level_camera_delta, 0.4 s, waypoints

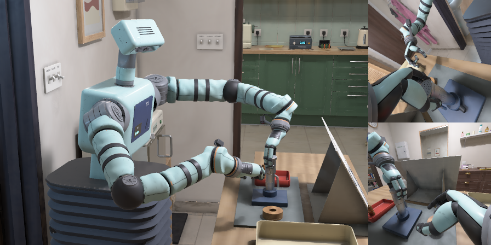R 213 587 1612, 17 64 75, 98 -5 -18, 25, tips 13 13 104, 12 65 105, 5 37 62. L 291 585 1745, 0 100 0, 43 0 90, 32, tips 13 -17 104, 19 -62 105, 3 -62 106. Camera 729, 0 24 97, 100 1 0

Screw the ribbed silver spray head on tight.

R500500500500500500501t500501500i500501500m500500499 L500500500500426500506t500502500i500496500m500497500
